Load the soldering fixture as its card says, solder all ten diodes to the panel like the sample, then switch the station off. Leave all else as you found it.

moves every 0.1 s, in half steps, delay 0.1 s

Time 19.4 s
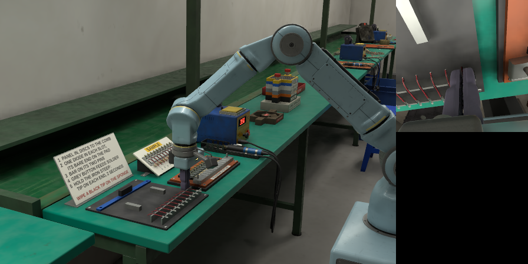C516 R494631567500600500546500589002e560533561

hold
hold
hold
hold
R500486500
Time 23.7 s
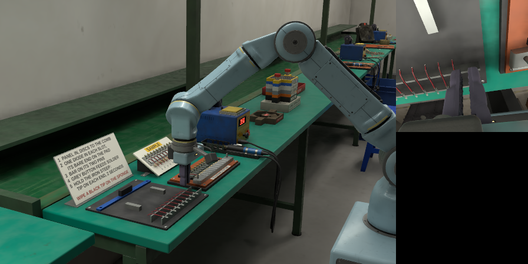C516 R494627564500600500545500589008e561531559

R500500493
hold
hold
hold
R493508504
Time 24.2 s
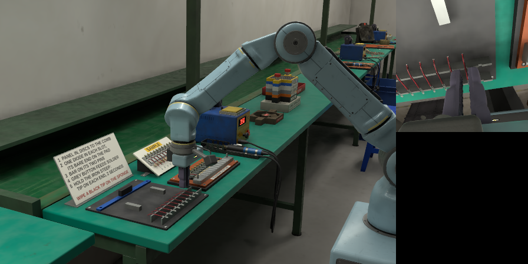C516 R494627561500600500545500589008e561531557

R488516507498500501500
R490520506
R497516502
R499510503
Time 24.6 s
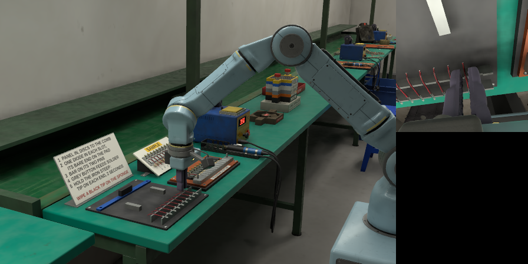C516 R492630562500600499545501589008e559533559

R500504504
R502500503
R503500501500500500492
hold
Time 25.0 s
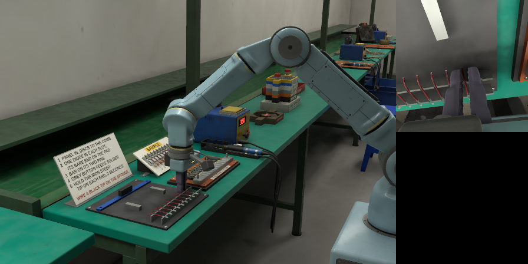C516 R492631563500600499545501589008e558534559

hold
hold
hold
hold
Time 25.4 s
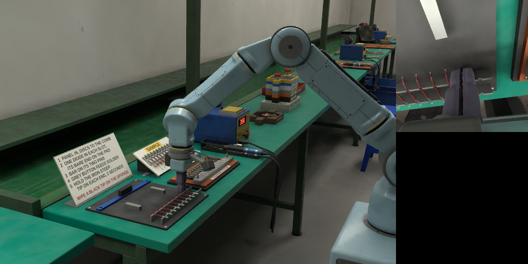C516 R492631563500600499545501589001e558533559

hold
hold
R500486500
R499472503
R503462517
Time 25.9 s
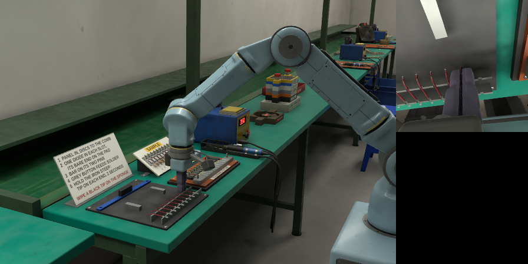C516 R492630563500600499545501589001e559533559

R509464537
R515476566
R521492586
R524498598
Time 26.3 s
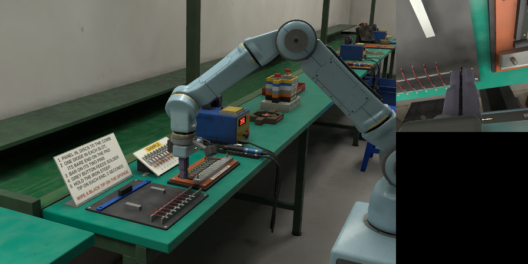C516 R494623571500600499545501589001e563530562

R524498596
R523504585
R519510568
R510520543
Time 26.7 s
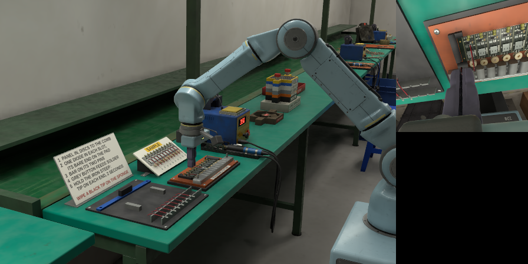C516 R499624593500600499545501589001e566531574

R504526518
R502518503
R501504502
hold
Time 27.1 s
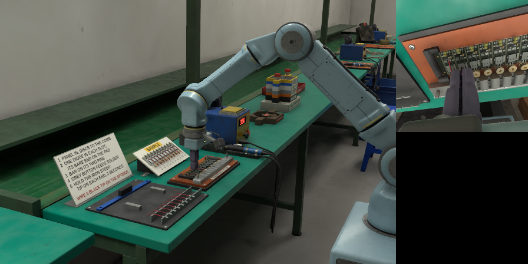C516 R501628597500600499545501589001e565532576

hold
R499500498501500502500
hold
hold
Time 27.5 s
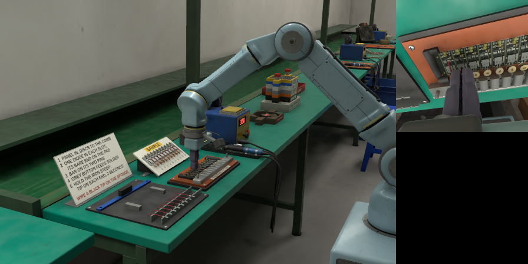C516 R500628597499600499545501589001e565532576

hold
R498504501
R497510502
R497512502
R498512501
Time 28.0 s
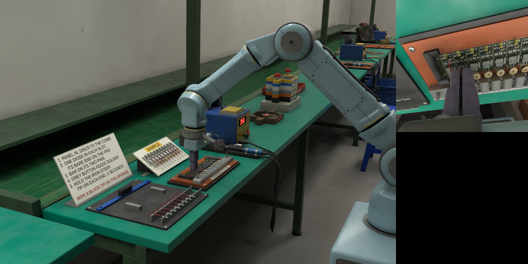C516 R500629597499600500545501589001e565533576

R498510501
R500510500
hold
R500502500500500500510
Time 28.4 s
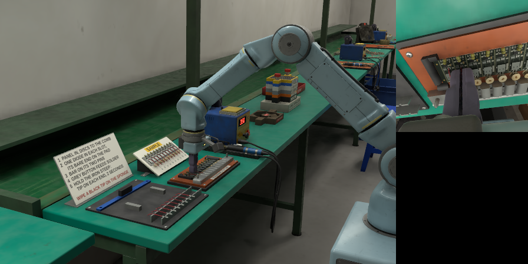C516 R500631597499600500545501589001e564534576

R500500500500500500503
hold
hold
hold
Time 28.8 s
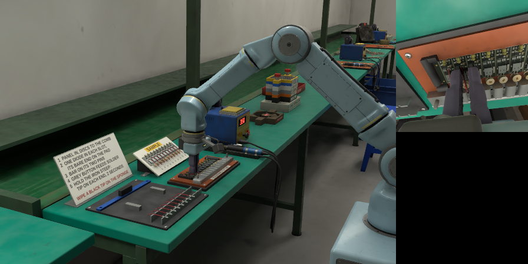C516 R500631597499600500545501589008e564534577

hold
R499490498501498497500
R498480497
R496478482500500500500
R492484465
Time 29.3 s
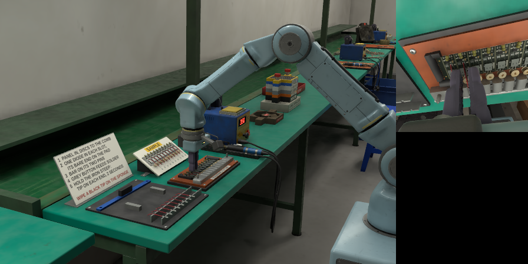C516 R499628597500600500545500590008e564533576

R487494437
R482500415
R478500398e487496456
R477500396
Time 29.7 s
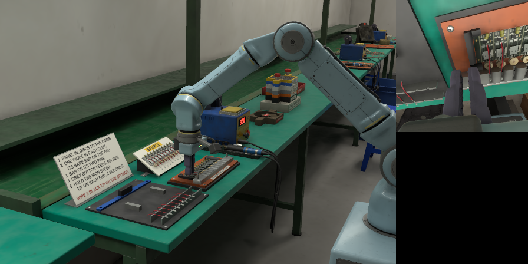C516 R496627581500600500545500589008e563531569

R480502400
R480502408499502498500
R485502431
R491500459
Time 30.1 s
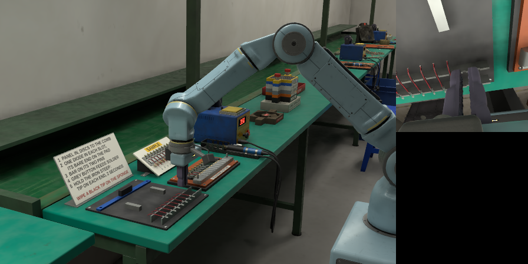C516 R492627560501600500545500589008e560532559

R496500482
R499500494
hold
hold
hold
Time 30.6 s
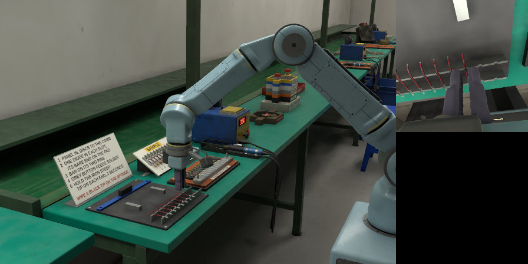C516 R491627557501600499546500589008e559532556

R493508504
R490516506
R492520505
R497516502501500502500
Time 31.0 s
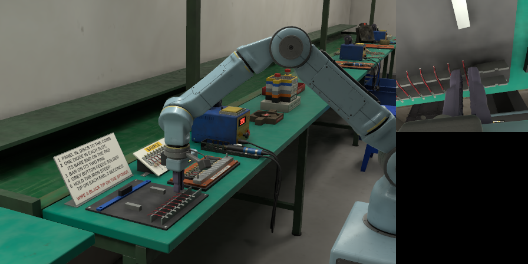C516 R490630557501600499546500589008e557534556

R499510503
R502504503
hold
R501500502
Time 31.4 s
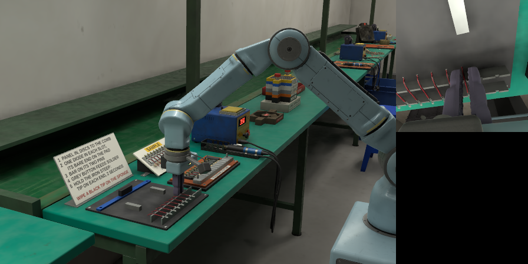C516 R490631558500600500546500589008e557534556

R500500500500500500492
hold
R500500500
hold
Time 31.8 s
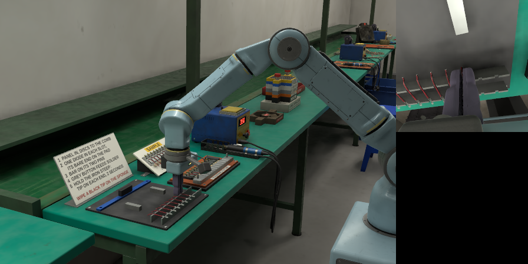C516 R490631558500600500546500589002e557534556

hold
hold
hold
hold
R500486500
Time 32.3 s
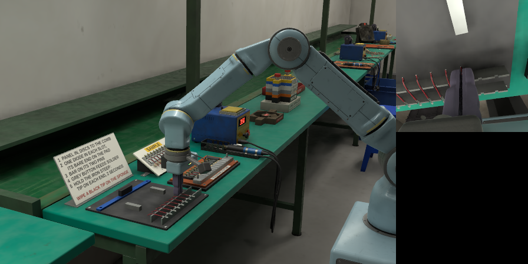C516 R490631558500600500546500589001e557534556

R501472502
R505464516
R509466532
R517476558
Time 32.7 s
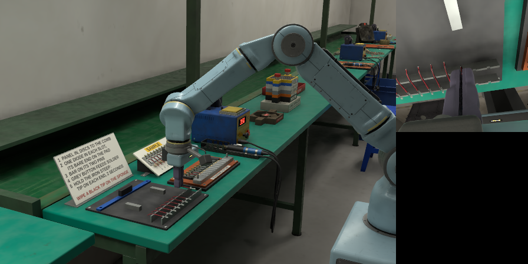C516 R491625562500600500546500589001e560531558

R525490581
R527500592
R529498595
R529498595
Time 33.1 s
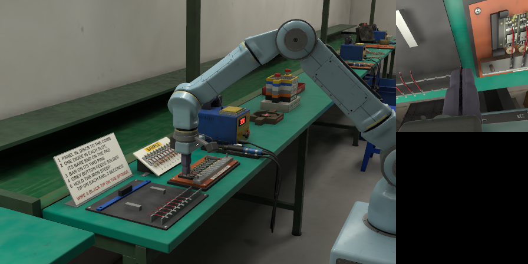C516 R496623578500600500546500589001e563530565

R528500593
R524506579
R520510563
R512518538
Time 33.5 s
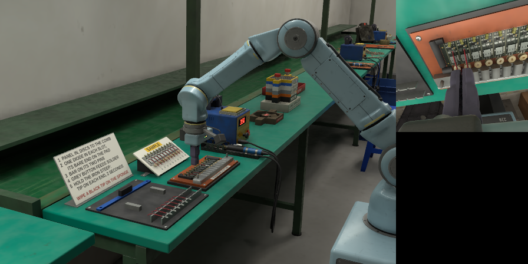C516 R502624598500600500546500589001e567530576

R504524518
R500518504
R501506502
hold
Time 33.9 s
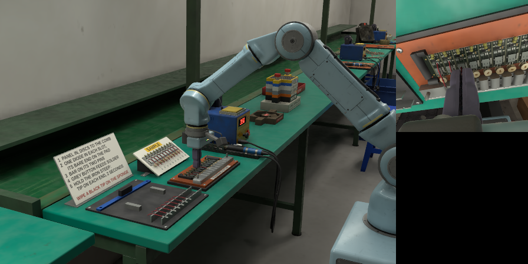C516 R502628601500600500546500589001e566532578

hold
hold
R496504500
R494510501
R497512502500498500500
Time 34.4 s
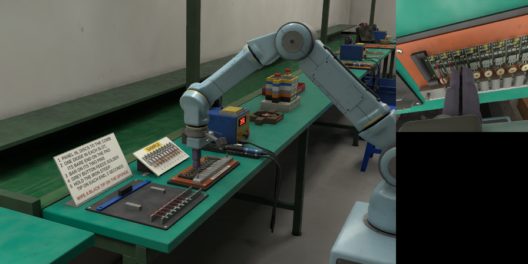C516 R502628601500600500546500589001e566532578

R498510501
R500510500
R500510500
hold
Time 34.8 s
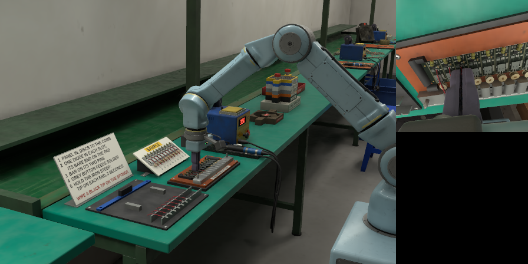C516 R502631601500600500545500589001e565534578

R500502500499500503510
R500500500499500503503
R500500500500500500500
hold
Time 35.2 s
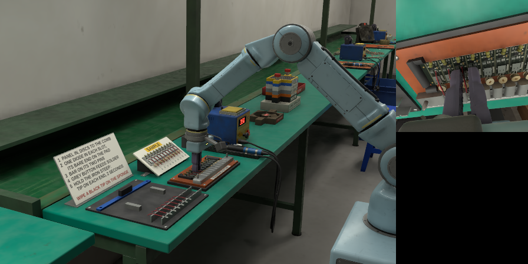C516 R502631601499600500545501589008e565534579

hold
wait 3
R499490498
R497480495
R495478484
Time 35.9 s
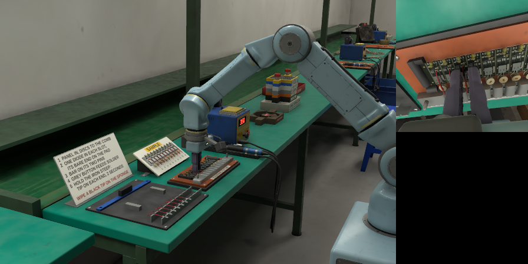C516 R501630601499600500545501589008e565533578

R493484469
R486492443
R478498419
R474500405
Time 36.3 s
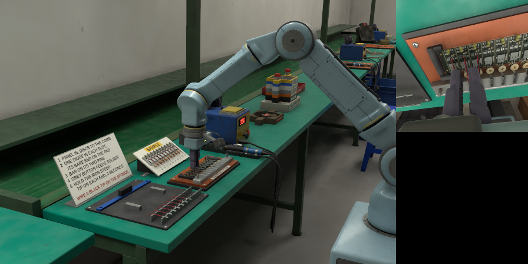C516 R500627594499600500545501589008e565531574

R474502403499502498500
R475502400
R474502403
R476500404
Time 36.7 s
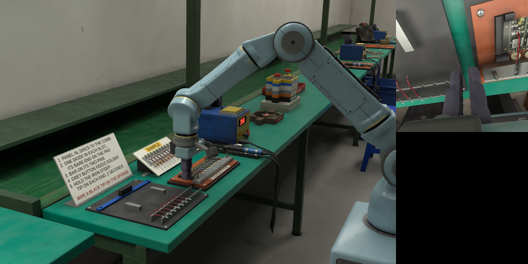C516 R493627570500600499546501589008e560532560

R477502415
R484500437
R490500461
R495500484
